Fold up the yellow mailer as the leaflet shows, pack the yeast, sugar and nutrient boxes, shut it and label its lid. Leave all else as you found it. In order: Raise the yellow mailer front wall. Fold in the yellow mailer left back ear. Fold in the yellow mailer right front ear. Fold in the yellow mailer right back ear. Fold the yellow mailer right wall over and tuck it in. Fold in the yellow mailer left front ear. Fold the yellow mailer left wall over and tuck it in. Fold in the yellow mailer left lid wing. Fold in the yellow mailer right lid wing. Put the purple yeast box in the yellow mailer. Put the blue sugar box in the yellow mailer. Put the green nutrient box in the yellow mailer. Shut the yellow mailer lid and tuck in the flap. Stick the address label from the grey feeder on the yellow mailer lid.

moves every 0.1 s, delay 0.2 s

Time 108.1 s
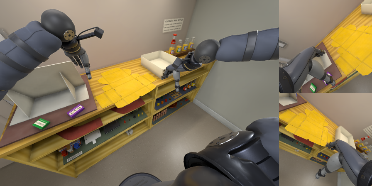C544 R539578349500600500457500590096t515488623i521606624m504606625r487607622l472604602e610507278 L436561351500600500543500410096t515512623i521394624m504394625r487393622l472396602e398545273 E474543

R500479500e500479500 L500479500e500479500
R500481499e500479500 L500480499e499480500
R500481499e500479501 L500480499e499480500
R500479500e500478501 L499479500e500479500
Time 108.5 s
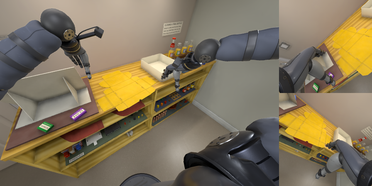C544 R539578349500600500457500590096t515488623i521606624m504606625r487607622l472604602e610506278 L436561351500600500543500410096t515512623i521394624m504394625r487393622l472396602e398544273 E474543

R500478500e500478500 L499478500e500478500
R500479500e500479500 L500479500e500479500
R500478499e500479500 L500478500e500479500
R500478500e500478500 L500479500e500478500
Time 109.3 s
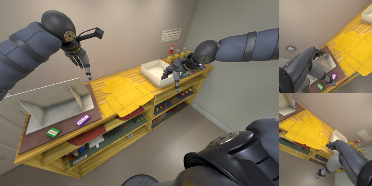C544 R540580349500600500457500590096t515488623i521606624m504606625r487607622l472604602e609506279 L436563351500600500543500410096t515512623i521394624m504394625r487393622l472396602e397545272 E474543

hold
hold
hold
E501500
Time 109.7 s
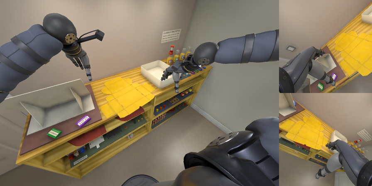C544 R540580349500600500457500590096t515488623i521606624m504606625r487607622l472604602e609506279 L436563351500600500543500410096t515512623i521394624m504394625r487393622l472396602e397545272 E474543

E516502
E544506
E578512
E604515
E614517
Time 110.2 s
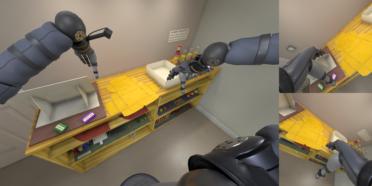C545 R557580342500600500470500595096t515488623i521606624m504606625r487607622l472604602e616505263 L455562359500600500530500405096t515512623i521394624m504394625r487393622l472396602e405545287 E482544

E604515
E576511
hold
hold
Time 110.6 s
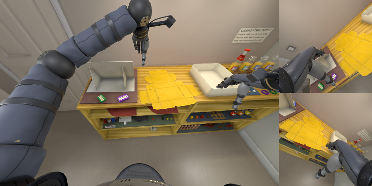C549 R601578307500600500514500599096t515488623i521606624m504606625r487607622l472604602e620504210 L516561366500600500486500401096t515512623i521394624m504394625r487393622l472396602e440543322 E508548

hold
hold
hold
hold
hold
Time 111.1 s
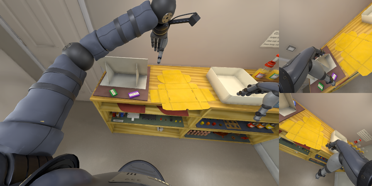C549 R606578300500600500521500598096t515488623i521606624m504606625r487607622l472604602e619504202 L525561365500600500480500402096t515512623i521394624m504394625r487393622l472396602e446543326 E512549

hold
R502499500
R505500500501501501500e505508496
R509500500502502501500e509515494
R512502501502503502500e512521493
R515503501502503502500e514527492
R516505502502503503500e516533492
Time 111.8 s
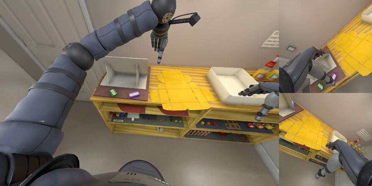C549 R609578300499600502522499597096t515488623i521606624m504606625r487607622l472604602e622509199 L525561365500600500480500402096t515512623i521394624m504394625r487393622l472396602e446543326 E512549

R516507504502503504500e517537495
R514511506502502504500e517541499
R511514509501501504500e518547504
R506517513500500504500e517550512
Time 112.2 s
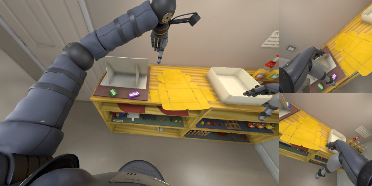C549 R615581302493600505527497596096t515488623i521606624m504606625r487607622l472604602e629525197 L525561365500600500480500402096t515512623i521394624m504394625r487393622l472396602e446543326 E512549

R501519517499499504500e515550519
R495520522499497503500e513550526
R488518526499495502500e509549533
R481516530498493501500e506545541 L499500500
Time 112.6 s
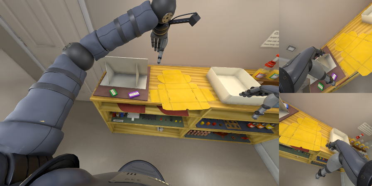C549 R617587306488599505527498596096t515488623i521606624m504606625r487607622l472604602e634541202 L525561365500600500480500402096t515512623i521394624m504394625r487393622l472396602e446543326 E512549

R475513532497492500500e502538547
R470509534497490498500e498530551
R466505534497489496500e494524554
R464500533498490494500e491516553
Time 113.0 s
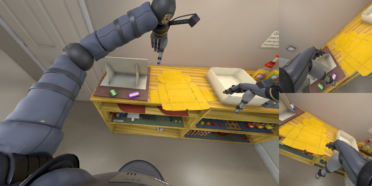C549 R608595320485599500516503599096t515488623i521606624m504606625r487607622l472604602e636563224 L525561365500600500480500402096t515512623i521394624m504394625r487393622l472396602e446543326 E512549

R464497531498490493500e488509552
R464493527498490492500e486504549
R466491524499490492500e485499544
R469490521500491492500e485497538
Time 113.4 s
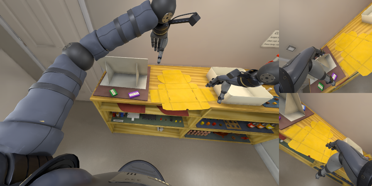C549 R594595334494600494500506600096t515488623i521606624m504606625r487607622l472604602e632568247 L525561364500600500480500402096t515512623i521394624m504394625r487393622l472396602e446543326 E512549

R473490517500493492500e485493534
R478491513500494492500e487494527
R483492510500496494500e489493521
R488494506500497496500
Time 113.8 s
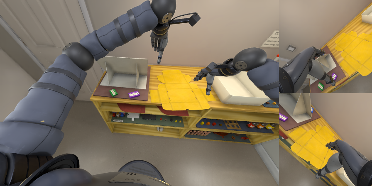C549 R583591342506600493490508599096t515488623i521606624m504606625r487607622l472604602e627566258 L525561364500600500480500402096t515512623i521394624m504394625r487393622l472396602e446543326 E512549

R493496503
R497498501500499499500
hold
hold
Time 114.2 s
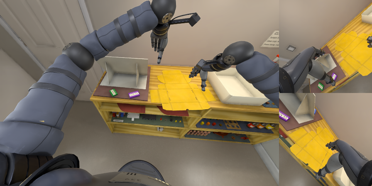C549 R577589345513599493486509599096t515488623i521606624m504606625r487607622l472604602e623564265 L525561365500600500480500402096t515512623i521394624m504394625r487393622l472396602e446543326 E512549

hold
B500500498
B500500492
B500500483
B500500474
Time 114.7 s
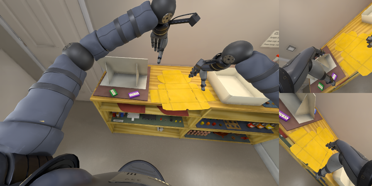C549 R577589345513599493486509599096t515488623i521606624m504606625r487607622l472604602e624564265 L525561365500600500480500402096t515512623i521394624m504394625r487393622l472396602e447543326 E512549

R502500499 L502500499 B500500466
B500500458
R501500499 B500500450
R501500499 L501499499 B500500443
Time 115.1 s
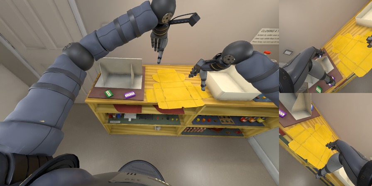C549 R577589345514599493486509599096t515488623i521606624m504606625r487607622l472604602e624564263 L525561364500600500480500402096t515512623i521394624m504394625r487393622l472396602e448543326 E512549

B500500437
R501500499 B500500432
L501500499 B500500427
B500500423
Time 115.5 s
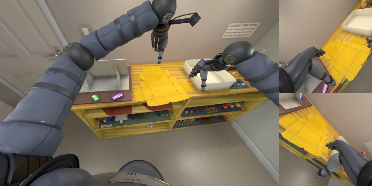C549 R578589345513599493486509599096t515488623i521606624m504606625r487607622l472604602e625564262 L526561364500600500480500402096t515512623i521394624m504394625r487393622l472396602e450543327 E512549

R500499499 B500500420
B500500417
B500500416
R500500499 B500500416
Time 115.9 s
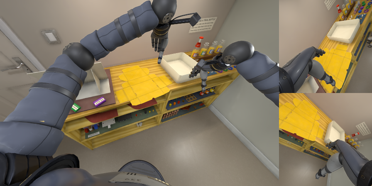C549 R578589345513599493486509599096t515488623i521606624m504606625r487607622l472604602e625564261 L526561364500600500480500402096t515512623i521394624m504394625r487393622l472396602e450543327 E512549

L500499500 B500500416
R500500499500501500500 L500499500 B500500417
B500500420
B500500424
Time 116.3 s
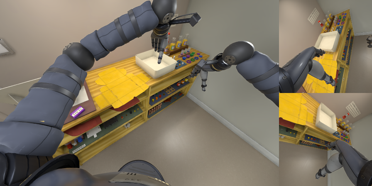C549 R578589344513599493486509599096t515488623i521606624m504606625r487607622l472604602e623564265 L526561364500600500480500402096t515512623i521394624m504394625r487393622l472396602e447543325 E512549

R499499500 B500500428
B500500433
B500500439
B500500445
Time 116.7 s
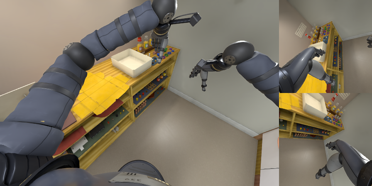C549 R578589345513599493486509599096t515488623i521606624m504606625r487607622l472604602e624564262 L526561364500600500480500402096t515512623i521394624m504394625r487393622l472396602e449543327 E512549

R498500500 L498500500 B500500453
B500500460
B500500469
L498500500 B500500477
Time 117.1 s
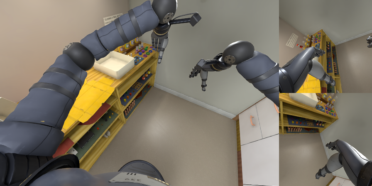C549 R577589345513599493486509599096t515488623i521606624m504606625r487607622l472604602e624564264 L526561365500600500480500402096t515512623i521394624m504394625r487393622l472396602e448543326 E512549

R499500501500499500500 B500500486
R498500501 L498500500
B505500499
B515500500
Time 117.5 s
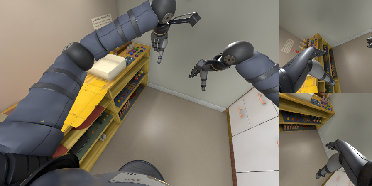C549 R577589345513599493486509599096t515488623i521606624m504606625r487607622l472604602e623564265 L525561364500600500480500402096t515512623i521394624m504394625r487393622l472396602e446543326 E512549

B527500500
B537500500
B545500501
R501501503 B553500500
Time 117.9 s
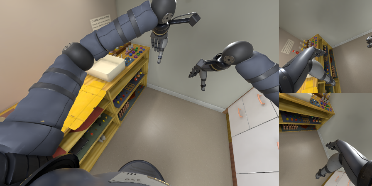C549 R577588345513599494485508599096t515488623i521606624m504606625r487607622l472604602e624564267 L525560365500600501480501402096t515512623i521394624m504394625r487393622l472396602e447543327 E512549

B559500500
B563500500
B565500500
B566500500
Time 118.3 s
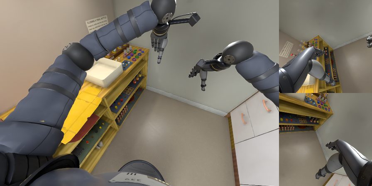C549 R577589345513599493486509599096t515488623i521606624m504606625r487607622l472604602e624564269 L525561365500600500480500402096t515512623i521394624m504394625r487393622l472396602e447543329 E512549

B565500500
B562500500
B556500500
B549500500
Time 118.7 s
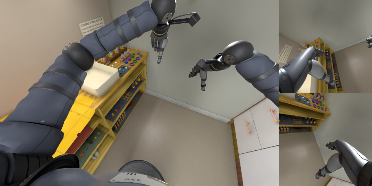C549 R577589345513599493485509599096t515488623i521606624m504606625r487607622l472604602e624564268 L525561364500600500480500402096t515512623i521394624m504394625r487393622l472396602e447543328 E512549

B541500500
B532500500
B521500500
B510500500
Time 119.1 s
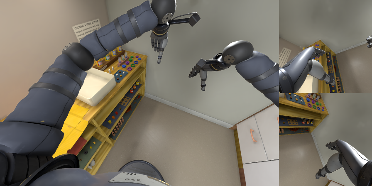C549 R577589345513599493485509599096t515488623i521606624m504606625r487607622l472604602e623564266 L525561364500600500480500402096t515512623i521394624m504394625r487393622l472396602e446543326 E512549

B503500503
B500500509
B499500517
B500500525
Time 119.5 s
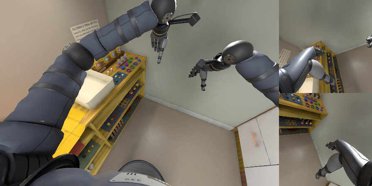C549 R577589345513599493485509599096t515488623i521606624m504606625r487607622l472604602e623564266 L525561364500600500480500402096t515512623i521394624m504394625r487393622l472396602e446543325 E512549

R498501502 L498501503 B500500534
B500500541
L498500500 B500500548
R499499499 L498499498 B500500554
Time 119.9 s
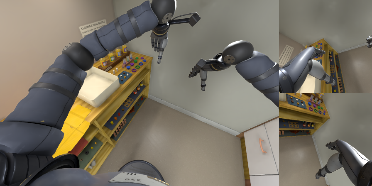C549 R577589345513599493486509599096t515488623i521606624m504606625r487607622l472604602e623564265 L525561365500600500480500402096t515512623i521394624m504394625r487393622l472396602e446543326 E512549

R499499500 B500500560
B500500566
R499500501 B500500571
L498500500 B500500575
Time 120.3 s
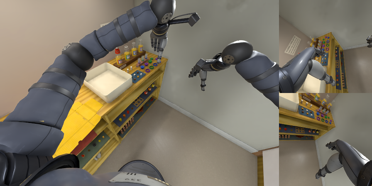C549 R577589345513599493485509599096t515488623i521606624m504606625r487607622l472604602e622564269 L525561365500600500480500402096t515512623i521394624m504394625r487393622l472396602e443543324 E512549

B500500578
B500500581
B500500584
B500500585
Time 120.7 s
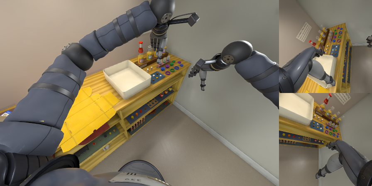C549 R577589345513599493485509599096t515488623i521606624m504606625r487607622l472604602e623564266 L524561365500600500480500402096t515512623i521394624m504394625r487393622l472396602e446543325 E512549

B500500585
B500500585
R499499499 B500500584
B500500582
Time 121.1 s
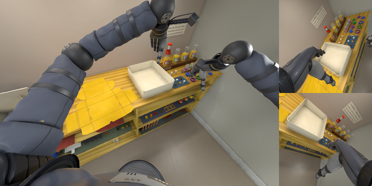C549 R577589345513599493485509599096t515488623i521606624m504606625r487607622l472604602e621564270 L525561365500600500480500402096t515512623i521394624m504394625r487393622l472396602e442543324 E512549

B500500579
B500500575
B500500571
B500500566
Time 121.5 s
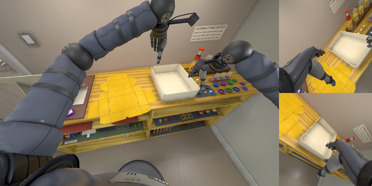C549 R577589345513599493485509599096t515488623i521606624m504606625r487607622l472604602e622564269 L525561365500600500480500402096t515512623i521394624m504394625r487393622l472396602e443543324 E512549

R501500499 B500500561
B500500554
B500500547
L502500499 B500500540
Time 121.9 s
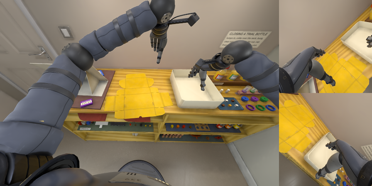C549 R577589345513599493485509599096t515488623i521606624m504606625r487607622l472604602e623564266 L525561365500600500480500402096t515512623i521394624m504394625r487393622l472396602e446543325 E512549

R501500499 B500500533
B500500526
R501500499 B500500518
R502500499 L501499500 B500500509
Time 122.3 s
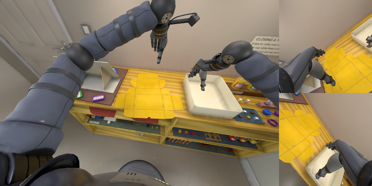C549 R577589345513599493486509599096t515488623i521606624m504606625r487607622l472604602e623564267 L525561364500600500480500402096t515512623i521394624m504394625r487393622l472396602e445543325 E512549

hold
hold
L501500499
hold
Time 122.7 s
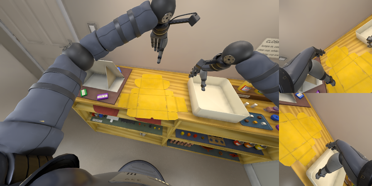C549 R577589345513599493486509599096t515488623i521606624m504606625r487607622l472604602e623564265 L525561365500600500480500402096t515512623i521394624m504394625r487393622l472396602e446543326 E512549

hold
E498501
E484504
E464509
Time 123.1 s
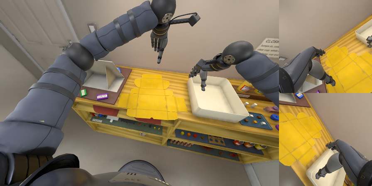C549 R577589345513599493485509599096t515488623i521606624m504606625r487607622l472604602e623564265 L525561364500600500480500402096t515512623i521394624m504394625r487393622l472396602e446543326 E512549

E451512
E458511
hold
hold
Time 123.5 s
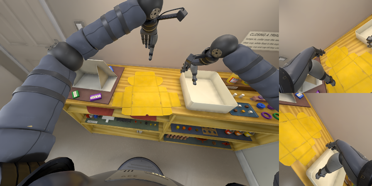C551 R560588355514599495472509596096t515488623i521606624m504606625r487607622l472604602e617563283 L506560367500600500494500400096t515512623i521394624m504394625r487393622l472396602e433542318 E504551

hold
hold
hold
hold
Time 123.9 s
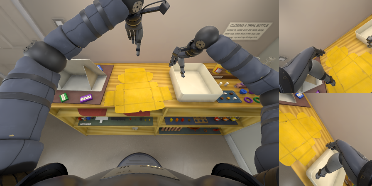C552 R552588359514599496466509594096t515488623i521606624m504606625r487607622l472604602e613563290 L497560368500600500500500400096t515512623i521394624m504394625r487393622l472396602e428542314 E500552

L477498509501493503500
L453496517502486506500
L441494521502483506500
L441495522502483506500
L443495522503483507500e484491494
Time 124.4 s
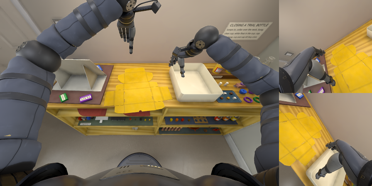C552 R552588359514599496466509594096t515488623i521606624m504606625r487607622l472604602e613563290 L481558374494600501516502401096t515512623i521394624m504394625r487393622l472396602e422541312 E500552

L444495521503482508500
L445494521502483507500
L444495522502483507500
L443496522502483507500
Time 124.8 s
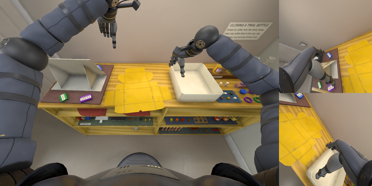C552 R552587359514599496466509594096t515488623i521606624m504606625r487607622l472604602e613563290 L457556383483599502540508409096t515512623i521394624m504394625r487393622l472396602e416537310 E500552

L442496522503483507500
L443495521503483508500e502493500
L444495521503483508500e507491501
L446494522503483507500
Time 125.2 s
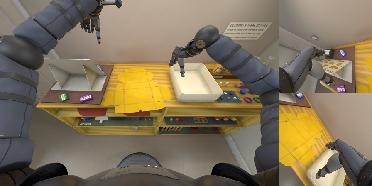C552 R552588359514599496466509594096t515488623i521606624m504606625r487607622l472604602e613563290 L432554392473596499560516422096t515512623i521394624m504394625r487393622l472396602e416536310 E500552

L449496521503484506500
L467497514502490505500
L488499505
hold
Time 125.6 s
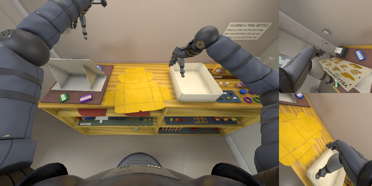C552 R552588359514599496466509594096t515488623i521606624m504606625r487607622l472604602e613563290 L411552400466594495574524437096t515512623i521394624m504394625r487393622l472396602e423533311 E500552

hold
hold
hold
L500500501
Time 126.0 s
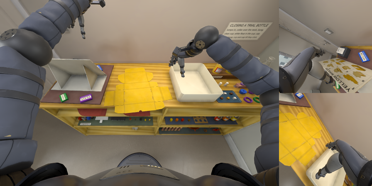C552 R552588359514599496466509594096t515488623i521606624m504606625r487607622l472604602e613563290 L411552400465594496574525437096t515512623i521394624m504394625r487393622l472396602e423533312 E500552

Li498500500m500512501r500507501l500501501
Li496500500m500543488r500533498l502518507
Li495500500m501559464r501561474l505549500
Lm502544455r502555453l507563474
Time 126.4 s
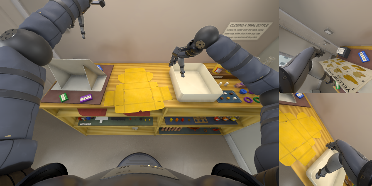C552 R552588359514599496466509594096t515488623i521606624m504606625r487607622l472604602e613563290 L411552400465594496574525437095t515512623i519394624m504411625r487404623l472400605e423533311 E500552

Li498500500m502520465r500531451l504544454
Lr500508472l501516460
Lm500502493r501501488l500501482
Lm500501495r501500495l500500494
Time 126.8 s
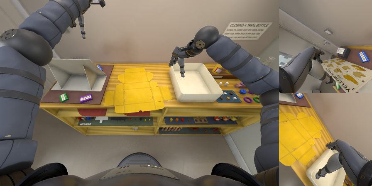C552 R552588359514599496466509594096t515488623i521606624m504606625r487607622l472604602e613563290 L411552400465594496574525437072t515512623i516395624m506456579r489460571l478462567e423533311 E500552

R500504501t500507501i500493501m500492500r500493500l500495503 L507503496499503499500t500493501i500507501l501500496
R499512505500499500500t500512501i500488501m500488500r500488500l500491505 L520510488498510497500t500488501i500511501l501499497
R498519508t500508501i500493501m500489500r500489500 L530515481497516495500t500492501i500508501
R497523509500498500500t500505500i500496500m500495500r500495500l501496502 L538519476496520493500t500494500i500505500e466512490
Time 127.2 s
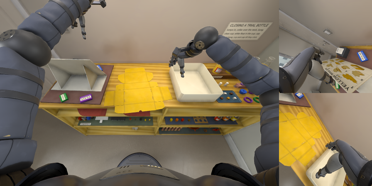C552 R552590360514599496466509594089t515494624i521598626m504599625r488600622l472600605e613564290 L415554398466594497570523432062t515506624i516402625m506457574r490460566l478461560e418535310 E500552

R498526511t500505501i500497500r500498500l501498501 L544522472494522492500t500495501i500506501r500500499e471513490
R498528512500498500500t500516501i500491501m500497500 L547524470494524493500t500489501i500512501m500500498r500500497l500500498e476514491
R498529512501498500500t500504500i500499500m500499500 L546526472494524493500t500499500i499500500m500499500r499500500l501500500
R498530512500498500500t500511500i500496501m500496500 L540531474494523493500m500500501r500500501l500500501
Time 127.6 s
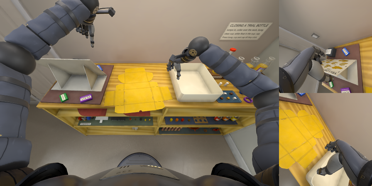C552 R551601365514599496463509593074t515504625i521592626m504594625r488594622l473595607e611569291 L433563388475597500547512412049t515497625i516411626m506457574r490460565l479461559e406541306 E500552

R498528513500498500500t500492499i500503499m500501500 L533535477494521493500t500505499m500500501l500500501
R497529512501498500500m500501500 L525540480495519494500
R497529511501498500500 L518544482496517495500
R498529512i500502500 L511548485496515497500
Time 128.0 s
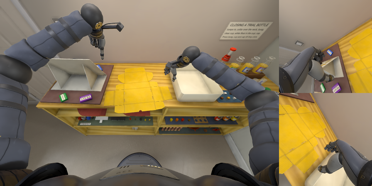C552 R551613370515599497461509591073t515504625i521592626m504593625r488594622l473595607e608574292 L448577377483599499518502402053t515499624i515407625m506457574r490460566l479461560e399549303 E500552

R498529512500498500500e491508503 L504553488496514498500e484523489
R498529512e491507503 L497557491497512498500e484523486
R498529512501498500500 L492560492497510498500e485524485
R498529512501498500500 L489561492497510499500
